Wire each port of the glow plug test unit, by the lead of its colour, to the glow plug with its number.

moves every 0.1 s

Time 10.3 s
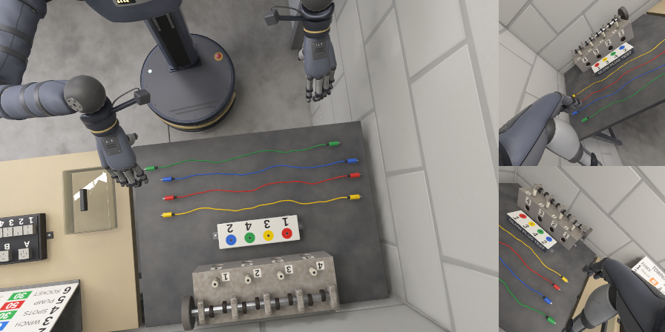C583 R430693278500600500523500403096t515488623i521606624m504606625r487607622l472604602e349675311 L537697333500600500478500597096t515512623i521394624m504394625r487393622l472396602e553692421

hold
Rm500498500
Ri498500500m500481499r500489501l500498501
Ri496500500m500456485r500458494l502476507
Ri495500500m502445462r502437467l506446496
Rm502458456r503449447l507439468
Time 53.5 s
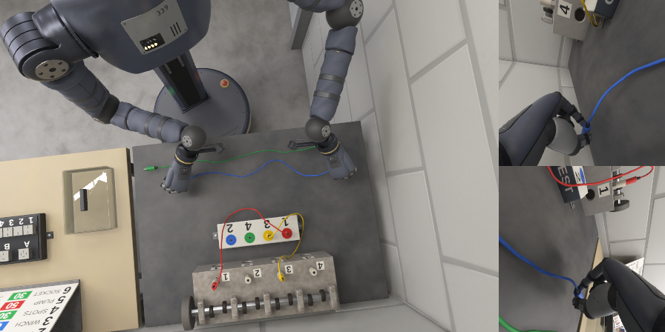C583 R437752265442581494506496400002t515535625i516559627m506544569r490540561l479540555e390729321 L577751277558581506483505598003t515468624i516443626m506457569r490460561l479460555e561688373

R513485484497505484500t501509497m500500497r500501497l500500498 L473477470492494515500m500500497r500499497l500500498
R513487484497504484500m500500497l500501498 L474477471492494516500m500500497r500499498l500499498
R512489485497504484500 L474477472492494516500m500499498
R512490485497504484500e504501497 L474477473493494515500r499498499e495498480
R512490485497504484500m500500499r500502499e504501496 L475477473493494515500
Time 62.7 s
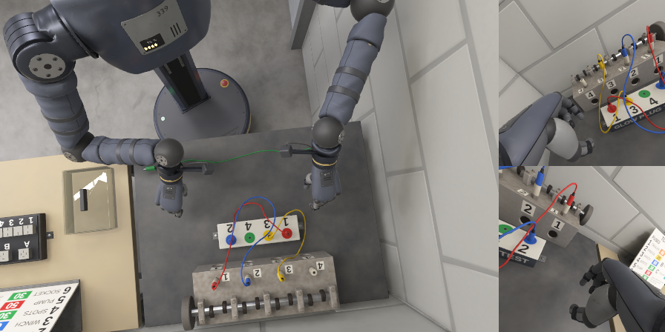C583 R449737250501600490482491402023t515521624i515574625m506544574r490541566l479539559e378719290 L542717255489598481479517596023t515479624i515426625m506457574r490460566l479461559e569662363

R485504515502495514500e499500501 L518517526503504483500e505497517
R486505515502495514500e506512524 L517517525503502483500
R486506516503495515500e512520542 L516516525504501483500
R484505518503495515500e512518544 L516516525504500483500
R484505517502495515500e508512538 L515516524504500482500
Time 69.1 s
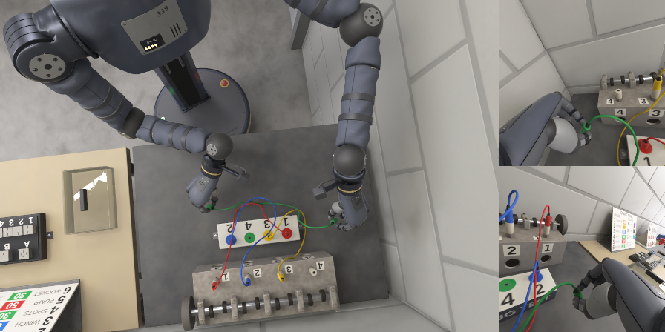C583 R471736247510592462433478430002t515535624i517559626m507545563r490542556l478542551e412725308 L559715238478593471441511580003t515467624i516441626m507456565r490459558l478459553e563667350

R523494487493509485500e512491478 L496484471493494513500
R524496486492509486500e514490478 L495487470493494514500
R526499484492509486500e516488479 L495492468492495514500
R528501484493509486500e517486481 L495497467493495513500
R528506484494508487500e518486482 L494505469494496511500i501508498r500499500
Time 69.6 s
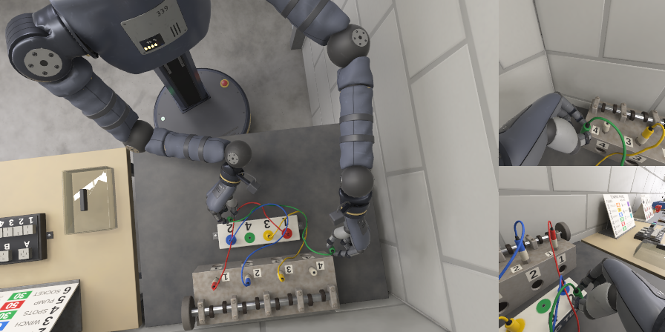C583 R485734239525580446417489446002t515535624i517559626m507545563r490542556l478542551e421719297 L556708220459580456431504572003t515466624i516441626m507456565r490459558l478459553e555669338

R526511484495506489500e517486483 L494510472495496508500t502490497i502509497m500499499r500499499l500500499
R520514485496505492500e513488486 L493513479496497506500t502489497i502511496l500499499
R513513487497503494500e509490489 L493512485497498504500t502487496i502512495m500499498r500499498
R506508493t503515495r500501500e504495494 L496508493t501489497i501510497l500499499
Re501498498 Lt501492498i501506498
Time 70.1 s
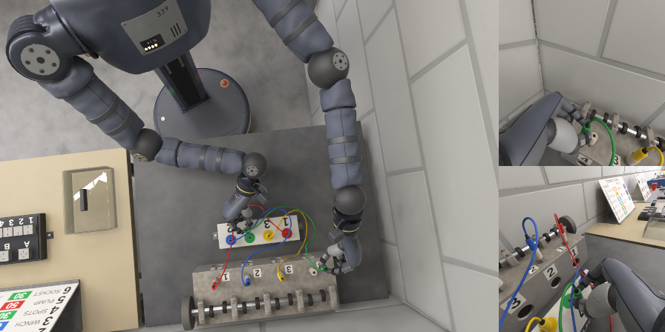C583 R497740230532571437411499455002t515535624i517559626m507545563r490543556l478542551e427713290 L552713207451571448427500569003t515466624i516442625m507455563r490458557l478458552e546672328

Lm500501501l501500500
Lt501493498i501507498r500500501l501501501
hold
hold
hold
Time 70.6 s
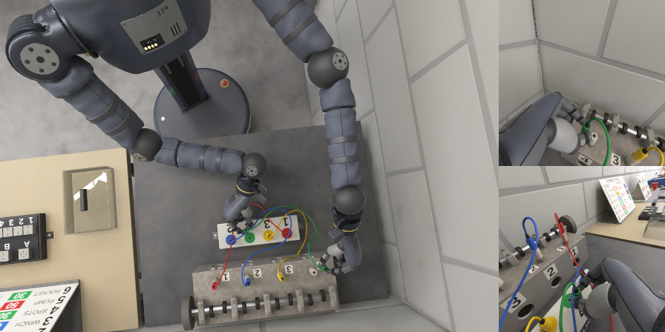C583 R497740230532571437411500454002t516535624i517559626m507545563r490543556l478542551e427713290 L552713207452571448427500568003t515466624i516441626m507456564r490458557l478459552e546672328

hold
R500499500 L499500500
R502500495500501499500t503518494i502483494 L496501496499500501500t501492498i501509497
R504501489501501498500t503518493i502482493e504494492 L492502492498500502500
R505502487501500497500e503492488 L490503490498500503500
R504503487e503493490 L491503491498500502500t501491498r500500499
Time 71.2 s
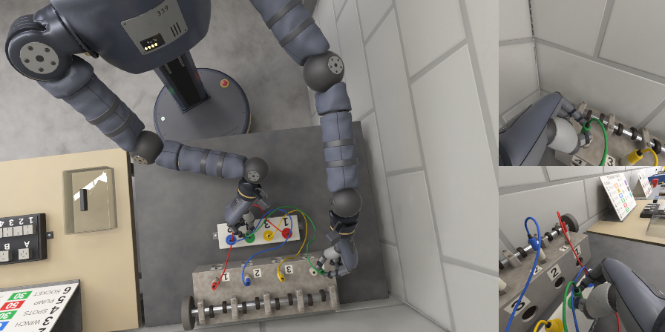C583 R498740227533571437411502455002t516535624i516559626m507545563r490543556l478542551e428711287 L550714205450569447427500568003t515466624i516441626m507456564r490458558l478459552e542673326

R503504491500500498500e503494493 L492504493498500501500
R503505495e502495494 L495506496499500501500
R501506498e501497495 L498506499
R500505499e500497495 L500505500
R500504499e500497495 L500504500
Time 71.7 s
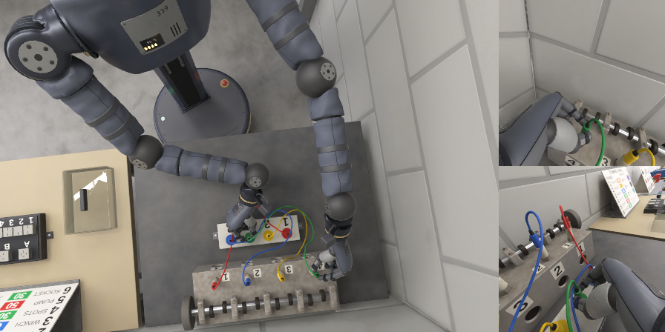C583 R500743224534570437411504455002t516535624i516559626m507545563r490543556l478542551e429709284 L547717202449567446427500569003t515466625i516441626m507456564r490458557l478459552e539674323

R500505500e500497496 L499505500
R500507501501500500500e501498497 L500507500
R501508501e502498498 L500508501
Rt501517494e502499499 L500508501t501489496i502510497m500499499l500499499
Lt501487496i502511497r500499499
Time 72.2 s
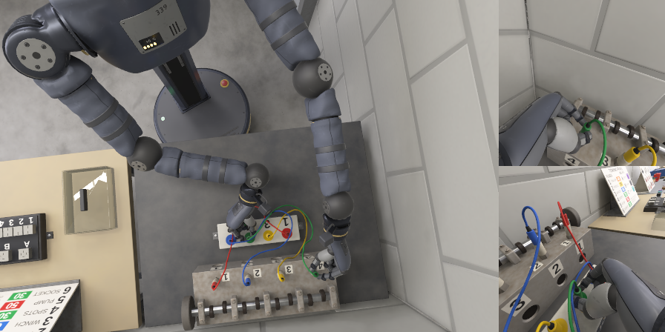C583 R499745224534570437411504455002t517536624i516559626m507545563r490543556l478542551e429707282 L546718203449566445427501569003t516466625i516442625m507456564r490458557l478459552e538675323

Lt500486495i502513496
Lt500485495i502515495m500500499
Lt500483494i502517494
Rt500521492i504477491 Lt501479492i504521491
R503505499t502531485i507467483l500500501 Lt502468485i506531484m500500501
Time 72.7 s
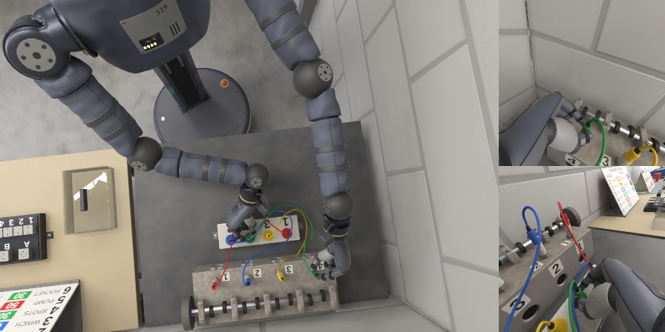C583 R499745224534570437411504455002t517536624i517559626m507545563r490543556l478542551e429707282 L547719203449566445427501569002t517465624i519442626m507455563r490457556l478458551e538676323

R504505499t502534483i506464481e503497497 L501505499t503465483i504534481
R502505499i505464480 L502504498t505465483i499533481m499500500
R502508499i506464480l501500500 L502508499t505472486m500500499
R502510500t505534483 L501507499t508475487
R502512501e503498500 L502508500t505504503i498494503m500501511r500503510l501503508
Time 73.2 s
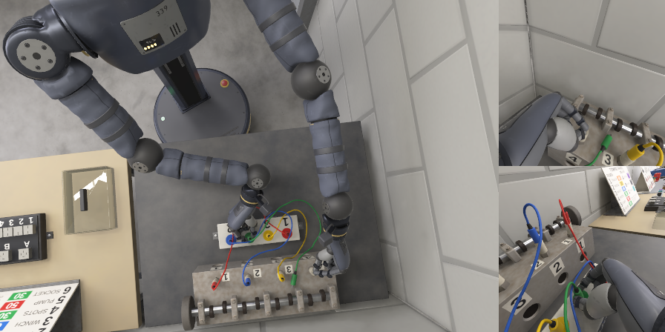C583 R500746223534570437411504455001t515537624i516559626m507545563r490543556l478542551e430706282 L547722203449567446427500569000t509456621i518452622m507455563r490457556l478458551e536677323

R502512501e503497498 L501509500t506502503i499495503
R502514500e503498499 L501510499i499497503
R503514500e503499501 Lt504498500i500503500m500500503
R503514500e503501502 L503507498t503494498i501504498m500500499r500500499l500500499
L503507498t503494499i501503499m500500497r500500497l500500498
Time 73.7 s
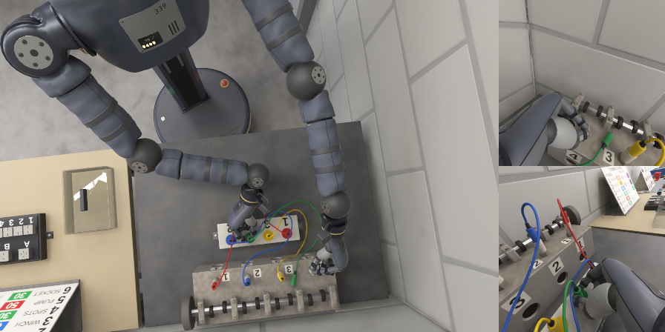C583 R500747224535569436411504455000t516537624i517560626m507545563r490543556l478542551e430705280 L546723203449566445427501569000t513460624i517449625m506456574r490460566l479461559e534677322

R502503497501500500500 L503503497i500502499l500500497
Lt502495499m500500497r500500497
L502503497500500500500i500502499m500500497r500499498l500499498
Lr500499498
R503504498
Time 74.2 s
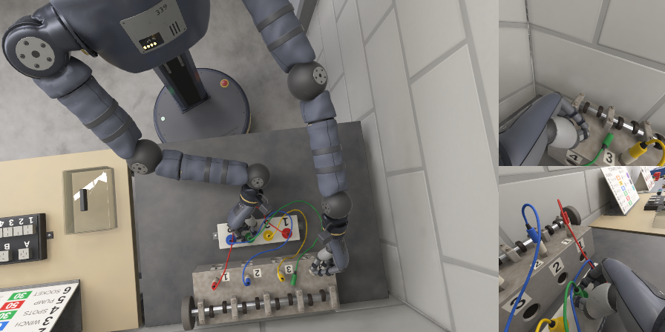C583 R500746223535569436410504456000t515537624i516560626m507545563r490543556l478542551e430705280 L547723203449566445427501569000t513460625i517449625m506456569r490459562l478460555e535677322

L502502498t502488496i501508497
R501501499501499501500 L501498499t503486495i502510496
R500499499502499501500 L501494500t503486495i502511496
R500499500 L503489503t504486495i502512495
R500498500 L503487505t503485494i501513494
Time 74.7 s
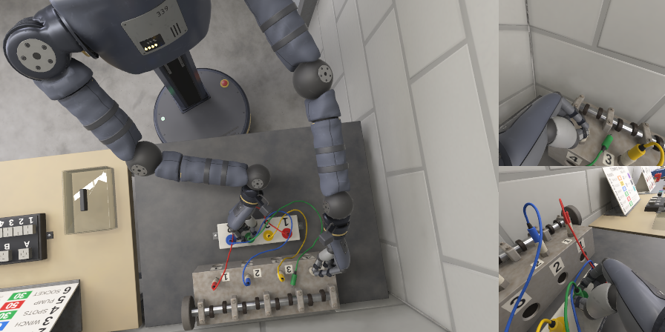C583 R500746223534570438411504455001t515537624i516559626m507545563r490543556l478542551e429705279 L547720203449566445427500569000t513458624i518449625m506456568r490459561l478460555e538677324

L502491503t504484494i502514494
Lt504483493i502515493m500500499r500500499l501500499
R500499500 Lt505483493i502516492
Lt504492497i496507497m500500497r500500497l500499498
Lt503505502i496496502m500500497l500499498
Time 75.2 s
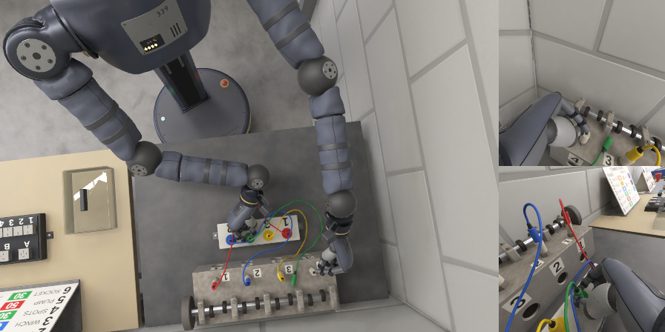C583 R500746223534570438411504455001t514537624i516559626m507545563r490543556l478542551e429705279 L548718204449566445427500569000t509449620i519456622m506456567r490459560l479460554e540676325

L500500501t506506503i500495503r500499498
Rt507533483 Lt506505502m500500499
Lm500500501r500499501l500500501
L499499500t505503501m500500502r500500502l500501502
Li500496501m500500504r500501503l500501503
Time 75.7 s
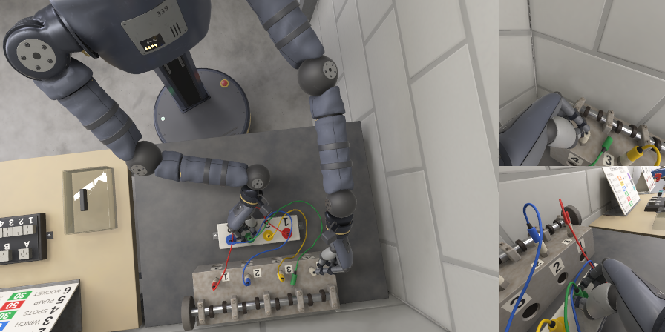C583 R500746223534570438411504455001t515537624i516559626m507545563r490543556l478542551e429705279 L548718204449566445427500569000t509452621i519454624m506456566r490458559l478459554e540676325

Lm500500504r500501504l501501503
Lt504503501i501496501m500500504
Ll500500502
Ll500500501
Lt504501501i501496502
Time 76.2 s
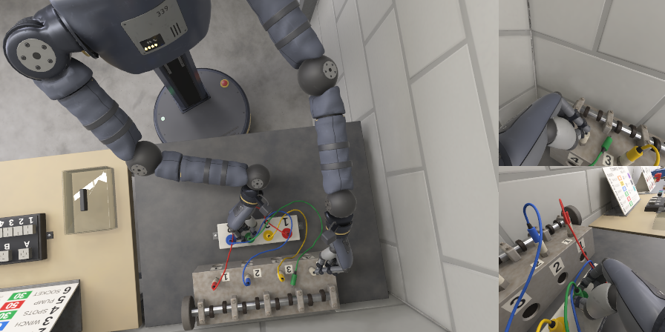C583 R500746223534570438411504455001t515537624i516559626m507545563r490543556l478542551e429705279 L548718204449566445427500569000t509454621i520455624m506456571r490459563l479460557e540676325

Lt503501501m500500499r500500499l500500499
hold
Li501497501m500500498
R500499500500499500500t503518493i503480492 L507497507500502496500t502504501i501496501m500500499
R500499500500498500500t500501500i500499500 L519491517501506490500t502514503i500487504m500500502r500500501l501500501
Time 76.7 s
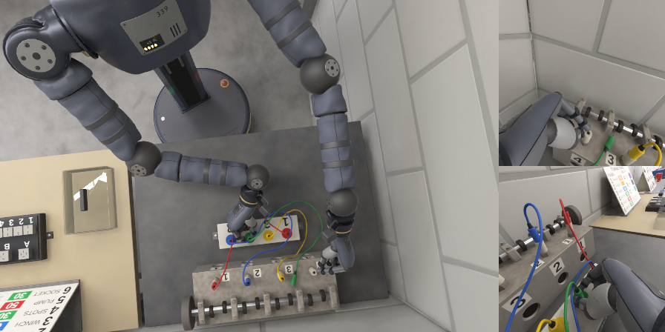C583 R500746223535570438411504454002t514536624i516559626m507545563r490543556l478542551e429705279 L550717206451569447429503570000t509453621i521454624m506456569r491459562l478460556e542676326

R500500500500497500500t500499500i500502500 L529489524502509486500t502525502i499476504m500500504r500500502l500500502
R500500500500496500500t500498500i500503500 L532491525502511485500t502526501i499474502m500500504
R498496504500497500500t501497499i500503499 L530496524501512486500t501516500i498484499m500500503r499500502l500500502
R493488510t501492500i500506499m500500502r500499502l500499501 L526500522500513488500t501507501i498492498r499500502
R491480516499498502500t501492500m500501504r500498505l500500503 L522504522499513488500t502502501
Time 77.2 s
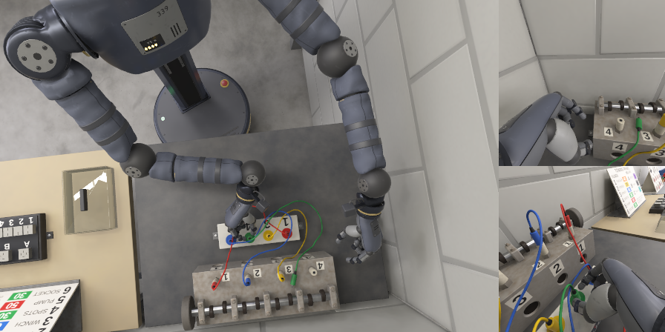C583 R498742226538570440414503450011t515530624i516566625m507545564r490543557l478541552e425706278 L566715219460582458449518584024t512480623i519426627m506456574r490459565l478460559e552675336

R493473517498495505500t500494501m500499505r500499504l500499504e489498492 L520505521498513487500t502500501i498500499l500501501e509503514
R498471515498491509500i499501500m499500506r500497504e493493489 L518507521498513486500i498501499
R503473510498489512500m499499505r500498504l501497504e498490489 L516507521498512485500t501499500
R507478506497488513500m500500503l501498503e502489489 L514507521499511485500t501499500
R508483502497487513500i500499500m500500502l501499503 L513507521499510485500i499500500l501500500
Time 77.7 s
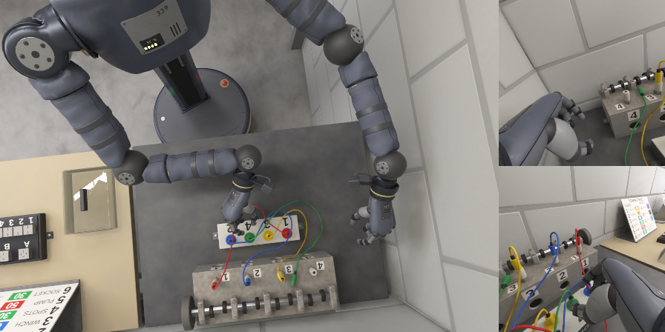C583 R499728232535574443426485435016t515526624i515569625m506544571r490539564l479539558e422703273 L576719231475590463476531592023t514480624i516427626m506456574r490459566l478461560e557677345

R509487500497487513500m500500502r500500502 L511505520499509484500t501499500
R510490499497487513500l500500502 L509505520500508483500
R511492498497487513500m500500502r500501501 L507504520501507483500
R511493497497487513500r500501501 L505504520502506483500
R511494497496488513500m500500501 L505503520502505483500
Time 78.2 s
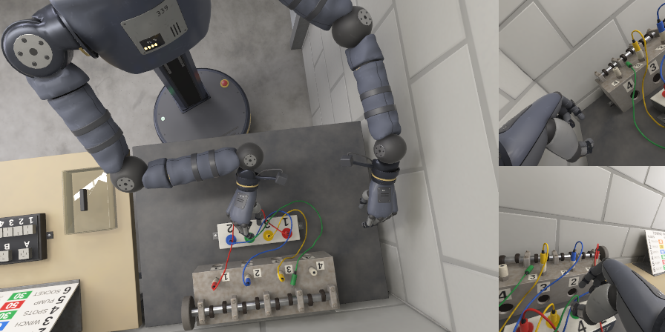C583 R504724232530579446448466422016t515526624i515568626m506544573r490540566l478539560e423697268 L581722242498594466498534594023t514479624i516427626m506456574r490459566l479461560e562678357

R511495497496488512500m500499501 L504502519502505483500
R511496496497487512500e502487491 L502502519502504482500
R511496496497487513500 L502502519503504482500
R511496496497487513500 L502502518504504483500
R511497496497487513500 L502502518504504483500
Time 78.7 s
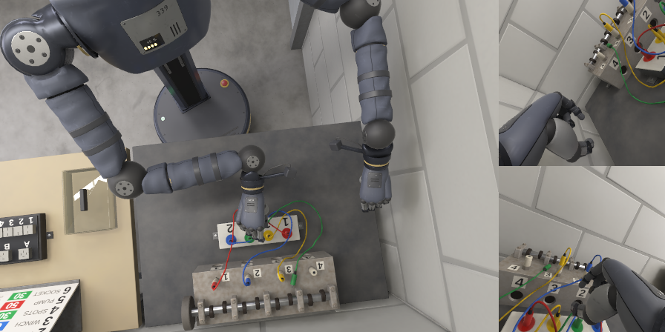C583 R511722230522582447482450415015t515526624i515568625m506543574r490540566l479539560e425691264 L584723253530591470518525595023t514479624i516427626m506456574r490459566l479461560e567675368

R511497496497487513500 L501503519504504483500
R511497496497487513500 L501503519505504482500
R511496496497487512500 L502503519505504482500
R511497496497487512500 L504503519504505483500
R511496496497487513500e503485493 L505505519504506484500
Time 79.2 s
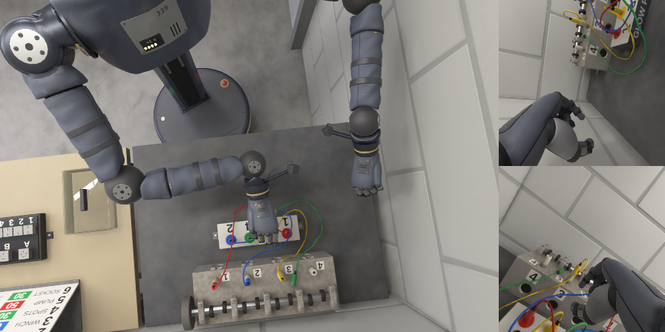C583 R517720227514583446516445418015t515526624i515568625m506543574r490540566l479539560e426685261 L586724264556578473532509594023t515479624i516427626m506456574r490459566l479461560e568675377

R512496497497487513500e504484493 L508506520504507484500
R512496497497487513500 L507505516503506488500
R512497497497487513500 L503503508501503494500
R511497496497488512500
R511497496497488512500
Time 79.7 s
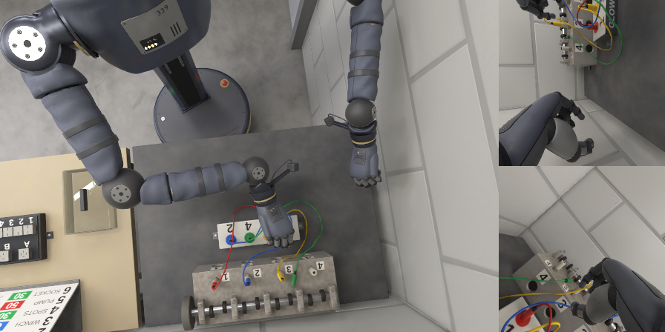C583 R523718225507582444549448430015t515526624i515568625m506543574r490540566l479539560e428677258 L589726270565570472539501592023t515479624i516427626m506456574r490459566l479461560e569674383

R511497496497487513500
R511497496497487513500 L500499500
R511497496497487513500
R511497497498487513500e505485497
R510498496497487512500e506483497
